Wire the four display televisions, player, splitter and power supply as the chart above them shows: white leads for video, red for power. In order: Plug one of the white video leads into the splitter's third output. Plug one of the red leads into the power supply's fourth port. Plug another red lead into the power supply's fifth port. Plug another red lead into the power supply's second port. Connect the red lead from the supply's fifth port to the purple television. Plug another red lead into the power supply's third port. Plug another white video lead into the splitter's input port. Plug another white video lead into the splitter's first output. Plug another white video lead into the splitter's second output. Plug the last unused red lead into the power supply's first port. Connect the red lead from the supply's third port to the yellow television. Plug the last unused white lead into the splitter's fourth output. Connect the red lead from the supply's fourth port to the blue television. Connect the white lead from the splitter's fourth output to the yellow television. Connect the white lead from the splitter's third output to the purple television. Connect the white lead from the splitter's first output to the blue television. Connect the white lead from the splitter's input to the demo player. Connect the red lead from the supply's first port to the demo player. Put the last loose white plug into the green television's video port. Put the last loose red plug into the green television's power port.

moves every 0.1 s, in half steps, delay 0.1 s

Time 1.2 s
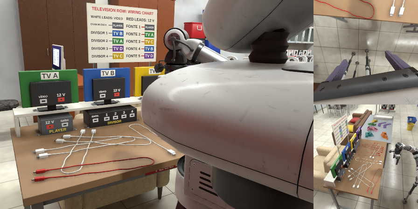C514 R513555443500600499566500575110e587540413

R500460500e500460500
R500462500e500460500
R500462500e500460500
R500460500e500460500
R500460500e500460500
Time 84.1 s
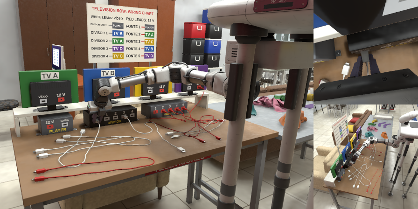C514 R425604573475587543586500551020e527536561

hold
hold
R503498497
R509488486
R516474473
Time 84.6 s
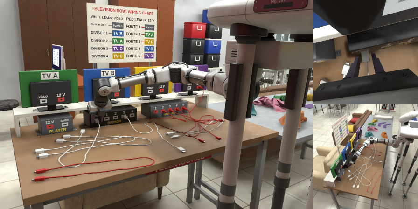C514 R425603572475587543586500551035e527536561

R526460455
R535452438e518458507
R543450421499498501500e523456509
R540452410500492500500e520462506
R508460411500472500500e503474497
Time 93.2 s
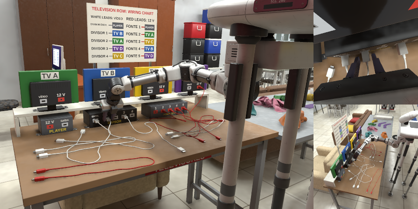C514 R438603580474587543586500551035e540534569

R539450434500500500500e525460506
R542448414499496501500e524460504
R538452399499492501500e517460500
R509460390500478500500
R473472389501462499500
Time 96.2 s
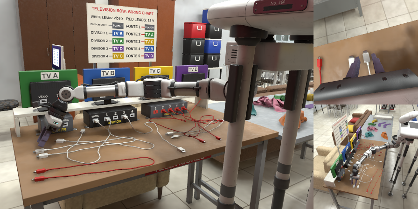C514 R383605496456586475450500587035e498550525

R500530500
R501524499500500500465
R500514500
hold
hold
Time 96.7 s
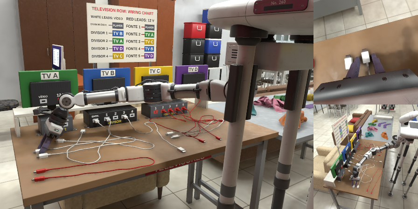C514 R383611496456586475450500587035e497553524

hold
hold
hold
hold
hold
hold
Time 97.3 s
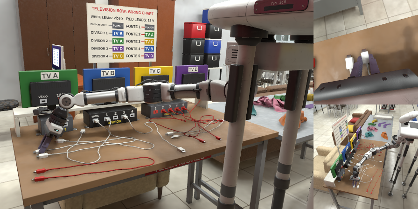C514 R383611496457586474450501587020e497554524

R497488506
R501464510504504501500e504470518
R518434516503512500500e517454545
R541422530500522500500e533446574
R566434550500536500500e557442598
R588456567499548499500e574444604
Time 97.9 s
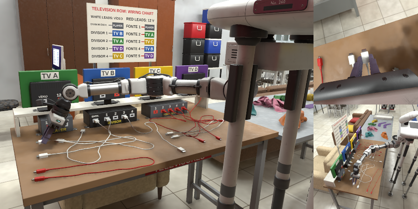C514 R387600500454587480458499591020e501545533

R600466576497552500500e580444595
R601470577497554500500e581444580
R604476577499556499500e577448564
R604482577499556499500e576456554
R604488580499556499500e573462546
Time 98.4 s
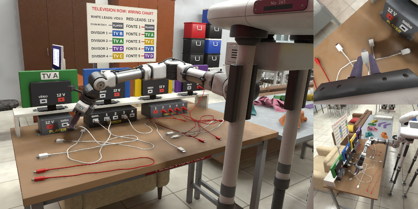C514 R413591519450587503505499600020e522530557

R604494580499556499500e573466540
R605500579499558499500e570474535
R605508579499558499500e569480530
R604516580500556500500e563486525
R600522582501556499500e562492523
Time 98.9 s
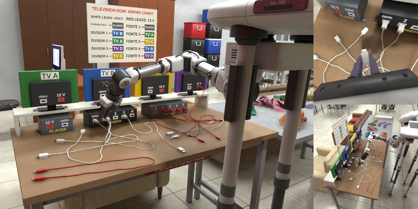C514 R441590540458587527554500584020e542522568

R583528587500552497500e554502520
R559534594499544499500e541512516
R525538596500530500500e523522512
R493540593501518499500e504528507
R474538582e487528501
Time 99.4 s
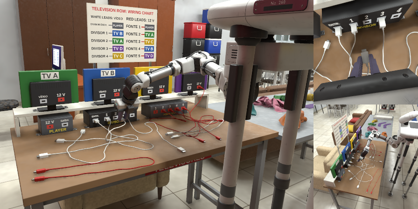C514 R459598564473587542584499555020e555524573

R467534569e482526498
R473524549
R480514531
R490506513
hold
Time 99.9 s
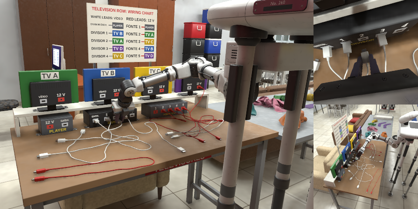C514 R452606580475587543586499552020e551530573

hold
hold
R497494511499502501500
R494488523
R494488523
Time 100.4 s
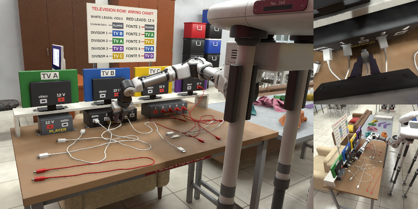C514 R452605582475587543586499551020e551531573

R494492517
R494496511
R494500508
R493500510
R493500513
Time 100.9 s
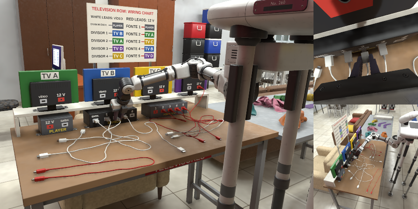C514 R450604586475587543586500551020e551531573

R493500513500502500500
R490500518
R487500521
R487500521e492498497
R490500515
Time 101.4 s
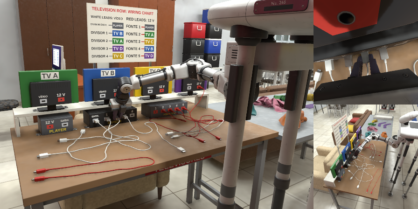C514 R449604588476588542586499550020e550532573

hold
R494500508
R500500503
R500500500
hold
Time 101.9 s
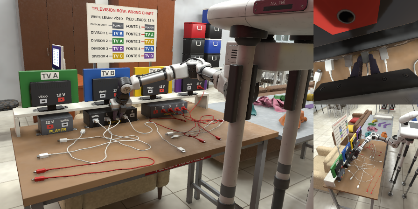C514 R449604588476587542586500551020e550531573

hold
R499500501501500501515
hold
hold
hold
hold
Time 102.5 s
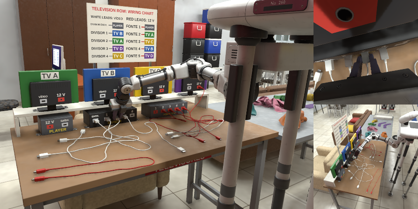C514 R449604588475587543586500550030e550531573

hold
R506492492
R513480479
R523464461500500500492e518468502
R533454442e527458502
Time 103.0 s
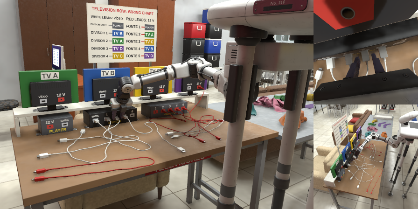C514 R450602586475587543586500550035e551530573

R542448423e528456500
R546450404500498500500e525456497
R536456391500490500500e514460494
R515466381500482500500e494470491
R490478378500476500500e466482486
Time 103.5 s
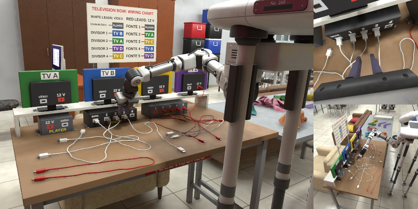C514 R460589564473586543584500554027e557519573

R464490378500468500500e446496483
R447498381500462500500e434504478
R443502382500460500500e430508474
R442502383499460499500e428510470
R442504383499460499500e427514465
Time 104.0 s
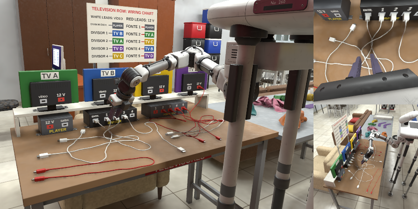C514 R451587532461586533565500576027e543517567

R440504385500460500500e430512463
R442506383500460503500e431512458
R443508385499460501500e431520456
R443510385500460500500e433520451
R443512385500460500500e434524447
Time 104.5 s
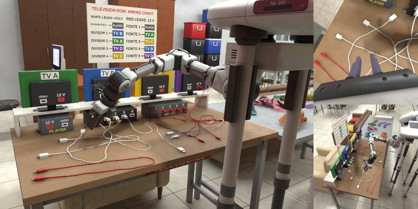C514 R436588501452586517533500594027e524521556

R443514385500460500500e437526444
R443516385500460500500e438524437
R444516386499460501500e441524432
R444518386499460501500e447528432
R443516391501462501500
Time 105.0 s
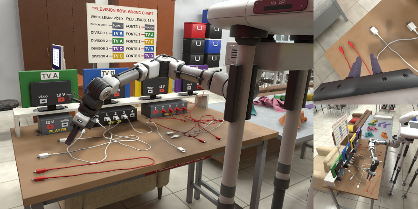C514 R420592470450587498496500600027e507527540

R450516401501466501500
R458516415499470501500
R468512436499478501500
R478506457500486500500e486512466
R486502477500492500500e492502477
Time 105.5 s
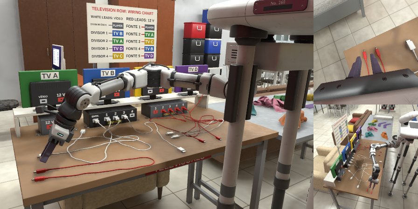C514 R408596445452586483467500594027e496536522

Re497500494
hold
hold
hold
R500500500
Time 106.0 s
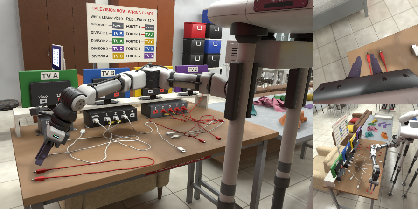C514 R406596442453586482464500593027e494536519

R500502500
R501516501
R501534504500504500500
R503546506500506500500
R504550504500504500500
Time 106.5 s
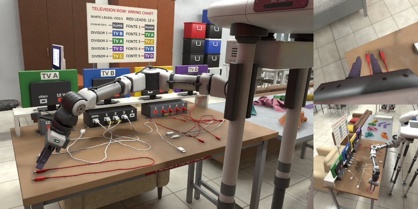C514 R406601443453586483465500594027e494538519

R504546504500502500500e500520500
R500538503500502500500e499512496
R500528500
R500522500500500500473
R501514501
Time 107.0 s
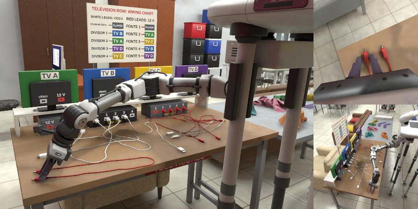C514 R407611444452586483467500594027e494543519

hold
hold
hold
hold
hold
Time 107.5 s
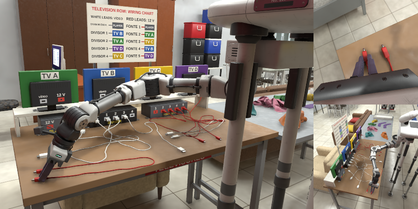C514 R407612443452586483467500594012e494544519

hold
R497482503
R501458507501502499500
R514434520501506499500
R531428540501512499500e518446541
R552444567500518500500e533450568
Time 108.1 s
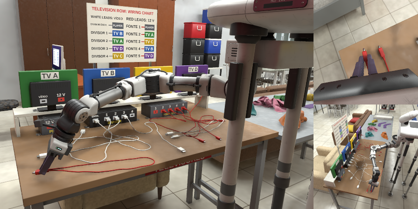C514 R408604446452587485469500595012e495540521

R568466590500522500500e547460585
R575476600499526499500e557464590
R578482603499528499500e563466584
R578482603499528499500e570472583
R578482603500528500500e573472574
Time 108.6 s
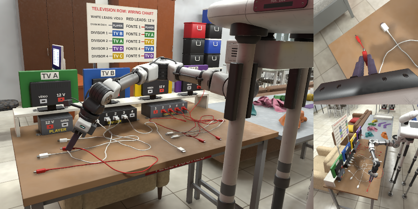C514 R426594469450586495490500599012e508529543

R578484603500528500500e580476573
R580486604500528497500e583476564
R580488604500528497500e589478562
R580490604500528500500e594482556
R580490604500528500500e601482552
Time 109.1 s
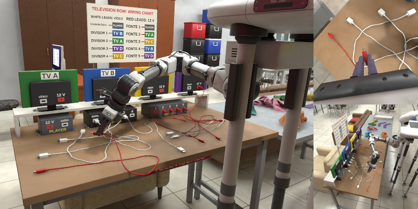C514 R447591496451587508515500599012e530522561

R580492604499528499500e606484545
R578496605499528499500e607488538
R578498605501526499500e613486532
R580500604501526499500e612492522
R580502604500528500500e616494515
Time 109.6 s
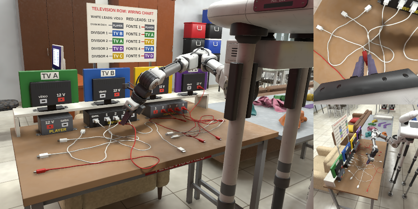C514 R468589524454587520539500592012e559518573

R580504604500528500500e617496508
R580506604500528500500e615496500
R580508604500528500500e609500491
R580512604501528499500e605502487
R580512604501528499500e599504481
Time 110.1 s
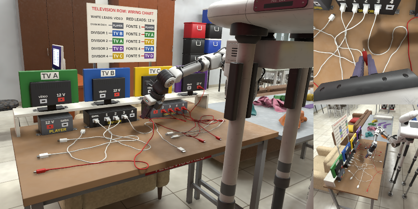C514 R490590552461587531562500579012e590517575

R580512604500528500500e594504475
R577514604500526500500e582502472
R573516605501526499500e571504475
R556520608501524499500e545510483
R536526608500520500500e520520495
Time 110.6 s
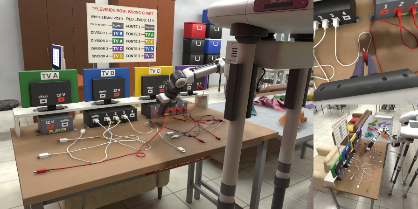C514 R510594580470587539579500561012e614519568

R508534602500514500500e494526508
R485536593501508499500e472532520
R471536579e463530522
R467530566e459526521
R470522546e467520515
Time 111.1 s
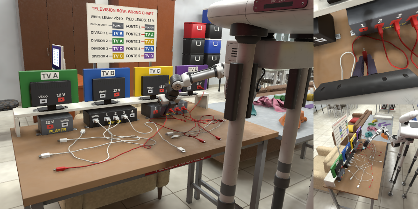C514 R511602606475587542586499552012e612526571

R479514530
R489508514
hold
hold
hold
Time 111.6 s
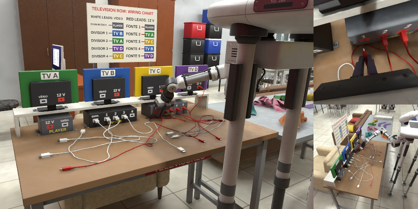C514 R507606613475587543586499552012e607529573

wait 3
R501494510
R501490518
R503492520499502501500
R500496517
R497498514
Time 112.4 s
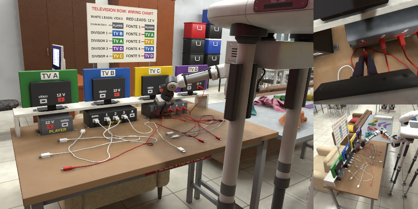C514 R507604616475587543586500551012e607529573

R494498511
R493500510
R491500511
R493500513
R490498515
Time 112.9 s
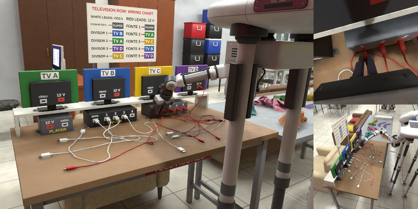C514 R506604619475587542586500551012e605530574

R489498520e484498504
R487500521
R489500520
hold
R497500506
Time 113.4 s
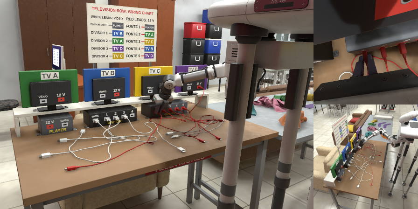C514 R505604621475588541586500551012e603529574

R500498500
R501498499
hold
hold
R500498500501500499515
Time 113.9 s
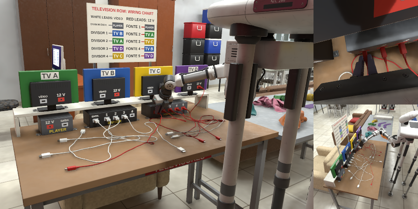C514 R505604621475587542586500551012e604530574

hold
hold
hold
hold
hold
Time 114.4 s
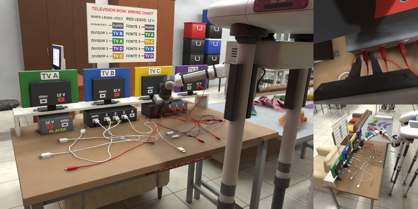C514 R505604621475587543586500551027e603529574

R506494492
R513480479
R523464461e531470486
R533452442501500501500e545458478
R547448425501502501500e557456469
